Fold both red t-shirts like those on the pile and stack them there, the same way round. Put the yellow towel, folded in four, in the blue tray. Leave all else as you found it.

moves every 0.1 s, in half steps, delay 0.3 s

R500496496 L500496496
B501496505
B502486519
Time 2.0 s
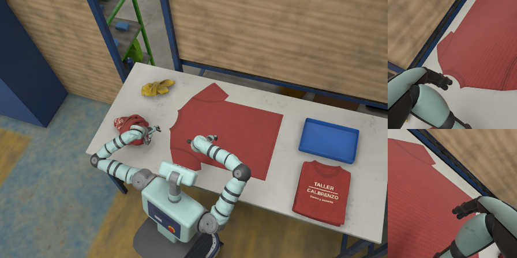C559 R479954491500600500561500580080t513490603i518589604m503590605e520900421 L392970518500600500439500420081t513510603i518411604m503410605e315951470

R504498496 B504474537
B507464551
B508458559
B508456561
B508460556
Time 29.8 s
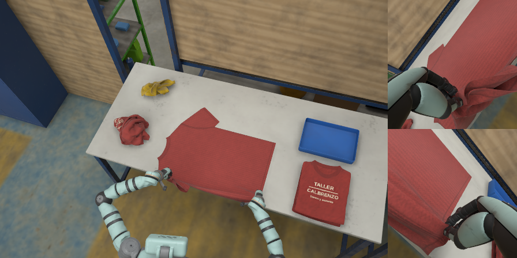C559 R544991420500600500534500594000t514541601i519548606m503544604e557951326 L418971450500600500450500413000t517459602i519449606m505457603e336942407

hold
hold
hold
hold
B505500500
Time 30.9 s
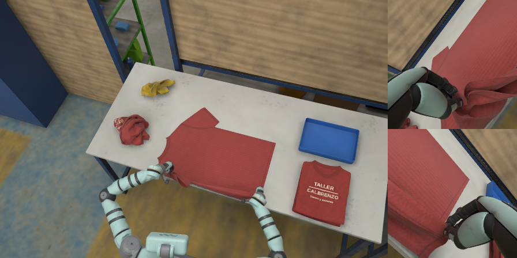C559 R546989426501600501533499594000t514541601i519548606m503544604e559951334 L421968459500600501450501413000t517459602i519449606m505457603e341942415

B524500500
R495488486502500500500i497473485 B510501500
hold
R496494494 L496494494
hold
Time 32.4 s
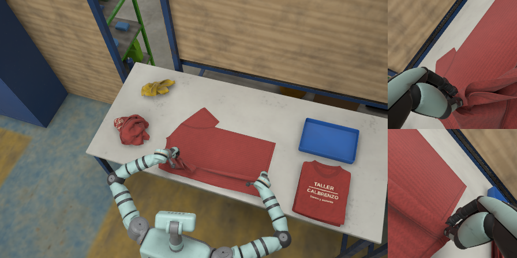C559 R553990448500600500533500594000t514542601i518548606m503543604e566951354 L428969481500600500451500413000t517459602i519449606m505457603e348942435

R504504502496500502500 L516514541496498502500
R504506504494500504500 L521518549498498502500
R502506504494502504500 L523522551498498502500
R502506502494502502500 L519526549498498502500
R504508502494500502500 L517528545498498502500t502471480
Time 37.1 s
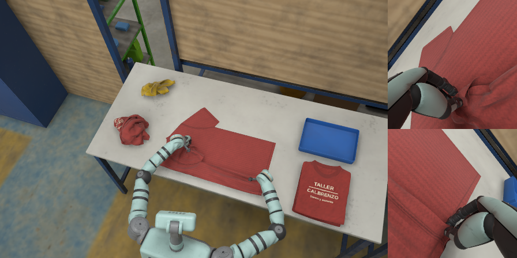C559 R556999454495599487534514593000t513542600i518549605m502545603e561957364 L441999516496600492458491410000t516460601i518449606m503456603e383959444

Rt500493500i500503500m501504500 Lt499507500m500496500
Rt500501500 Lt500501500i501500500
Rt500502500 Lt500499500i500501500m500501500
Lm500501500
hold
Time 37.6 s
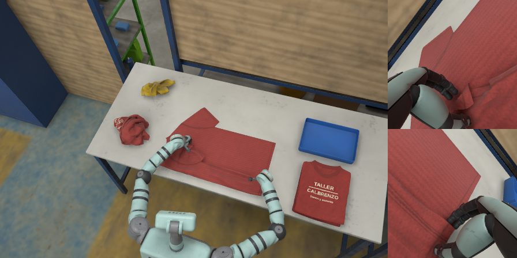C559 R556999454495599487534514593038t513514604i518564606m504564605e561956364 L441999516496600492458491410037t513486604i518436605m503436605e383959444

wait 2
R500494502504500498500t500499500 L502496508506500496500i500499500m500499500
R502492506510500497500t500498500i500502500m500502500 L507496522512498495500t500501500i500498500m500498500
R502488508514500495500 L510496531518496493500
R503482512516500495500t500498500 L510492533521494491500t500502500
R505474516512500495500 L509482525519494491500i500499500
R505464518508500496500 L507470516514494493500
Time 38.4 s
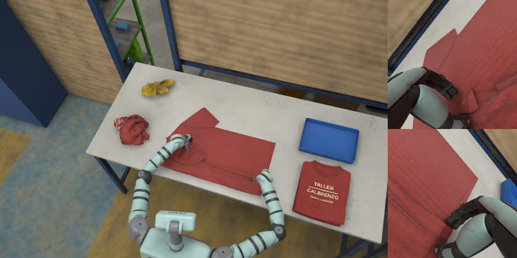C559 R557999455497600492534509594037t513515604i518564605m504564605e562957363 L443999520499600498459498409037t513485604i518436605m503436605e384959444

R505454518 L501456510510492497500
R505450514 L500446504508492496500
R503450510 L500444500
R502450508 L498446496
R502452508 L496446494
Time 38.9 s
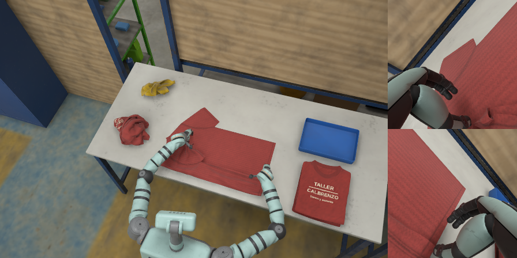C559 R559991461500600500534500594039t513513604i518565605m504566605e561954365 L445992527505599513466513407039t513487604i518435605m503435605e385957444

R500454506 L496450492
R500462502 L496458492
R498472498 L496470492
R498484498 L496484494
hold
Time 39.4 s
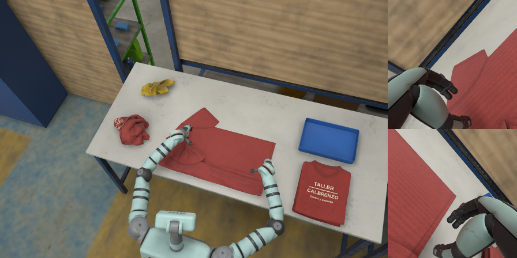C559 R560980463500600500534500594039t513513604i518565605m504566605e559950368 L445980527505599513466514407039t513487604i518435605m503435605e385952445

hold
hold
B503500500
L498496496 B510500500
B520500500
B530500500
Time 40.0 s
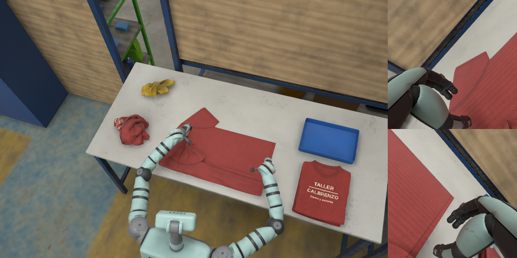C559 R560978463500600500534500594039t513513604i518565605m504566605e559948368 L445978526505599513466514407039t513487604i518435605m503435605e384950445

B538500500
B545500500
B550500500
B553500500
B553500500
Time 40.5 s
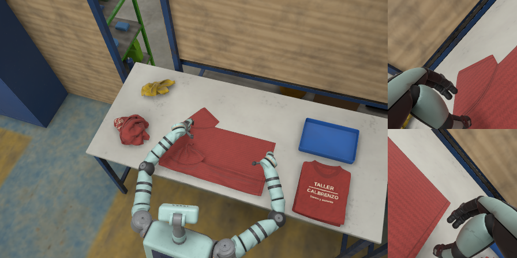C559 R564978475500600500534500594039t513513604i518565605m504566605e563949381 L449978538505599513466514407039t513487604i518435605m503435605e390950457

B552500500
B548500500
B542500500
B535500500
B526499500
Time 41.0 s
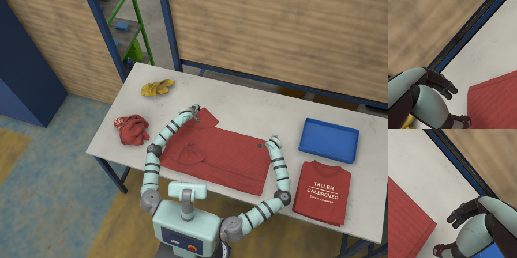C559 R574978503500600500534500594039t513513604i518565605m504566605e573948407 L459978565505599513466514407039t513487604i518435605m503435605e398950484

B516499500
hold
hold
hold
hold
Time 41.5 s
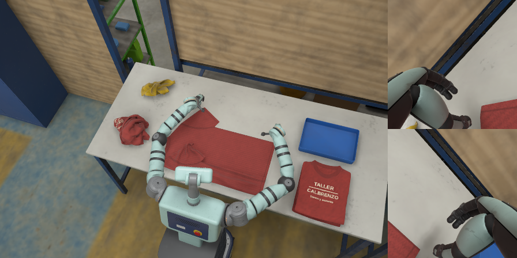C559 R580978519500600500534500594039t513513604i518565605m504566605e580948423 L465978582505599513466514407039t513487604i518435605m503435605e404950500

hold
hold
hold
hold
hold
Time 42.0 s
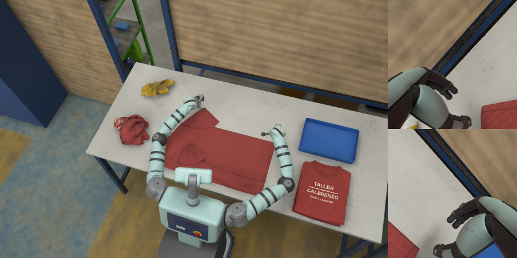C559 R580978519500600500534500594039t513513604i518565605m504566605e579949424 L465978581505599513466514407039t513487604i518435605m503435605e405950500

hold
R493522490 L500524500498500502500
R487550479 L500550502494500502500
R486570471 L502570502490500503500
R484580467 L502578504490500503500
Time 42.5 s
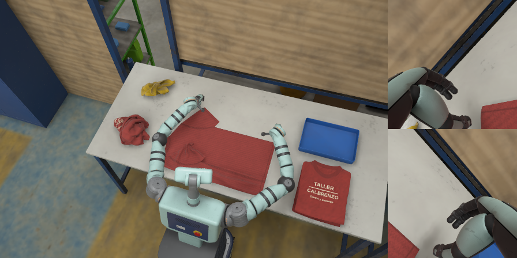C559 R580977519500600500534500594039t513513604i518565605m504566605e579948424 L465978581505599513466514407039t513487604i518435605m503435605e404950500

R486574471 L500570502490500503500
R489558479 L498558500490500505500
R493540488 L498540498492500504500
R496526494 L498526496496500502500
R498516498 L498518496
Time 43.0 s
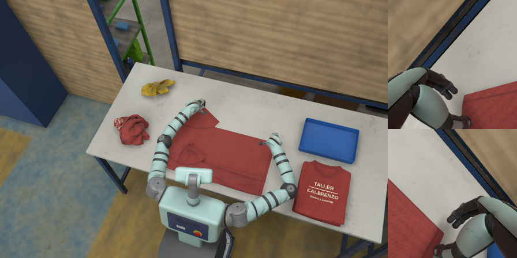C559 R576997512500600500534500594039t513513604i518565605m504566605e583956416 L465996583502600504466504406039t513487604i518435605m503435605e412957499

R498512498 L496514494
R498506498 L496506494
L496500496
hold
hold
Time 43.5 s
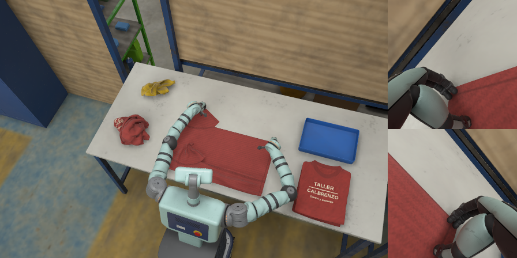C559 R575999511500600500534500594039t513513604i518565605m504565605e583960415 L466999583500600500466500406039t513487604i518434605m503435605e418959498

R498502496t500502500i500497500m500498500 L496500492t500497500i500503500m500502500
R496502494t500508499i500495499 L495500490t501487498i500509499m500504499
R496502492t502522495i499485497m500493499 L495500490t502472493i499518496m500509498
R496502492t504535487i499477493m500488497 L495500490t504461484i499526491m500514496
R496502492t504536484i499476492m500486496 L495498490t504467485i499522492m500514496
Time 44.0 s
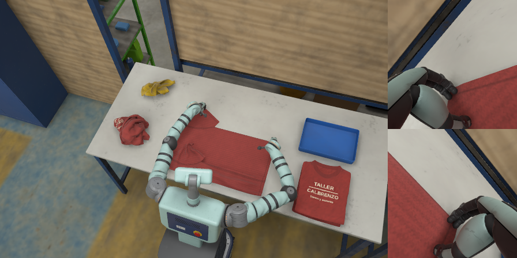C559 R575999510500600500534500594038t513514604i518565605m504566605e583960415 L466999583500600500466500406039t513486604i518435605m503435605e418959498

R496500492t503526487i500481493m500487497 L495496490t503479489i500516494m500512497
R496496492t503518490i500483493m500491498 L497494488t503483491i500516494m501508498
R496498492t503519490i499481492m500491498 L497494488t503483491i500518493m501506499
R496498492t502520488i496480491m500490497 L495496490m500505499
R496498492t502520489i494482493 L497498490t502486493i499516494m500504500
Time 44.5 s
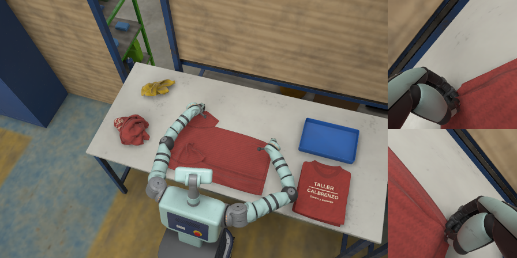C559 R575999509500600500534500594000t514539598i517551603m504553602e584960413 L465999581500600500466500406000t514459598i517451602m503451601e413961498

Rt502512494i497490496m501493498 Lt502491497i501513496m500502501
R498498496t502505499i498496499m501495499 Lt501497500i501509498m500500502
Rt502499502i498500501m501496500 Lt499500501i499507498
Rt501496503i498501501m500497500 Lt499502501i500505498m500499501
Rt501494503i499501501m500498500 Lt499503502i500504499m500499501
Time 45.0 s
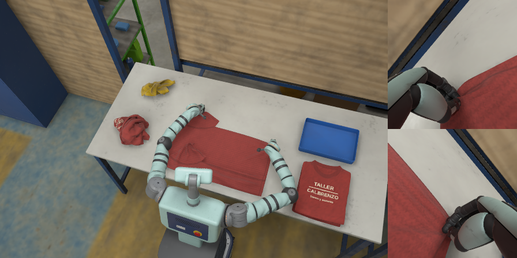C559 R574999507500600500534500594000t513545597i519541601m503550603e584960412 L464999579500600500466500406000t515459600i518451604m504454602e410962499

Rt502499501i499498499m501496499 Lt500499500i500507498m500501500
Rt504511495i499490496m501492497 Lt502486493i499515494m500505498
Rt506522486i498482490m501487494 Lt504473483i498523488m501510495
Lt504471481i498523487m501510495
Rt507522485m501486494 Li498523487
hold
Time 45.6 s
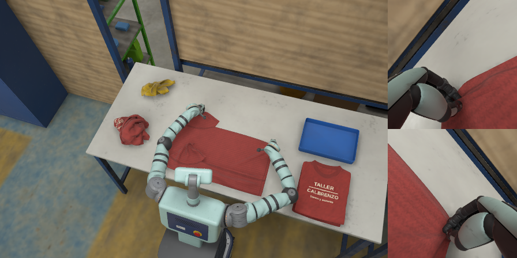C559 R574999507500600500534500594000t511543599i518542603m503550604e584960412 L464999579500600500466500406000t514462602i518453604m503455603e410961499

Rt507522485 Lm500509495
Ri499487492 Lt505472481i498523487
Rm502485494 Li498523487
hold
Ri499487492
R498496498502500500500t506522485 L496488496502500500500
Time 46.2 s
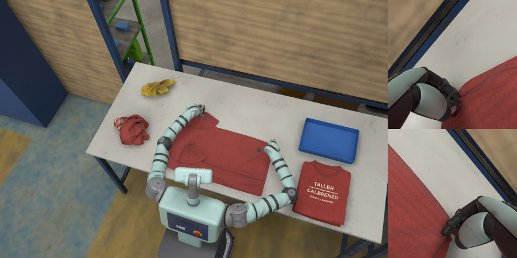C559 R574999507500600500534500594000t511545599i517537601m503550605e584960412 L464999579500600500466500406000t514461601i518454604m506457603e410961499

R498488496504500498500 L496474492506500498500
R496478492508500496500m496485492 L495454486510500497500
R495468490512500497500 L491440477512500495500e454482503
R495468488514500497500 L488436469512500495500
R495474490512500497500m499483491 L486438465510500497500i497524487
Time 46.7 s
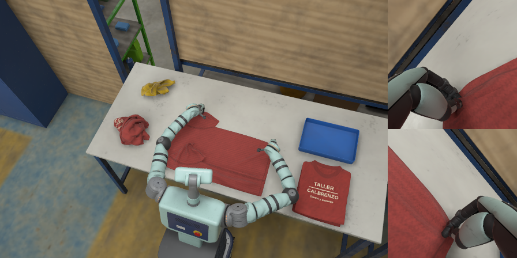C559 R574999507501600502534498594000t510546598i517535600m509550606e585959411 L464999579500600502466502406000t515461601i518454604m506458603e407961499

R496480492508500496500 L484442463508500496500
R496484492508500496500i499492495 L484446457506500496500
R496486492508500496500m504487493 L483448453506500496500t503471480
R494486492508500496500 L481450451508500496500i497525486m498508496
R495486490510500497500 L481454449508500496500
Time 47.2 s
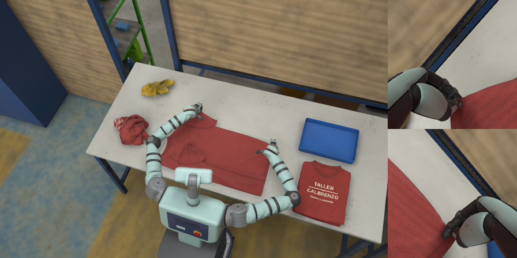C559 R573997505505599512534487593000t509550597i517532598m500547605e587957406 L461987571504599513466514407000t515461602i519454605m506458603e392956499

R497488486510500497500i499491494 L479458447510500497500
R495490486510500497500 L479464445510500497500t503472481i498526485m500506497
R493490484512500497500 L479468441508502496500
R493490484510500497500t507514490 L481474449508500496500
R495494488506500496500m502494497 L484480461506500496500i498527485
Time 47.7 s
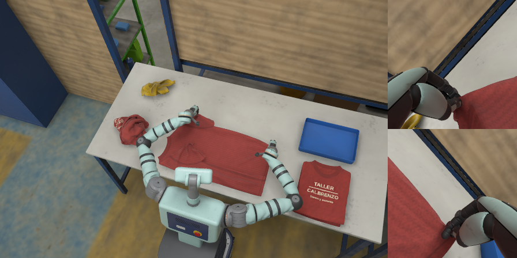C559 R573994503508597521533477592000t510550596i517532599m500546605e588957401 L456975558508597522467524409000t515459601i518453605m504461602e379952496

R496496492504500498500 L489488475
L497496490500500500500t504472481
Lm501506496
Rt505512491
Li497528484
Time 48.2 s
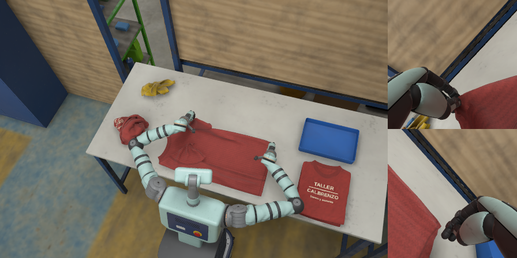C559 R571993500511595529532469589000t511554594i517532599m503540602e589956397 L452969547511595529468531411000t515458601i518453606m503462602e370949492

Rt504507496i499495497m501496498 Lm500507496
Rt502501501i500499499m500499499
Rt501494505i502503501m500501500
Rt499488508i502507502m499504501
Rt499483509i502509502m500505502
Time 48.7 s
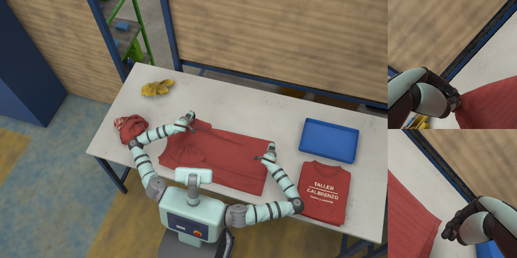C559 R571993500511595529533469589000t512554595i517533599m504540602e589956397 L452969547510595529468531410000t515458601i519453606m505461603e370949492

Rt498484508
Ri502506501
Ri502504502
hold
Rt497487505
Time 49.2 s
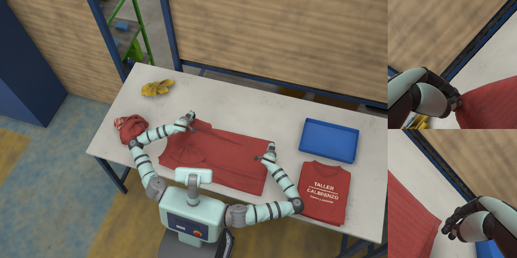C559 R571993500511595529533469589000t512551599i519540600m503543603e589956397 L452969547510595529468531410000t516458602i519453606m506461603e370949492

hold
Ri502503501
Rt496488504m500503501
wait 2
Ri501502501 Lt502471480
hold
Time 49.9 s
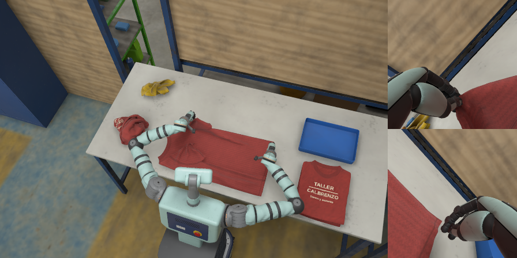C559 R571993500511595529533469589000t513548601i521542601m503542603e589956397 L452969547510595529468531410000t517458602i519452606m506462602e370949492

hold
Rt495490504 Lm499506496
Li496530483
Ri501502501
Rt495492502i501500501m499501501
hold
Rm500501502
Li496531483
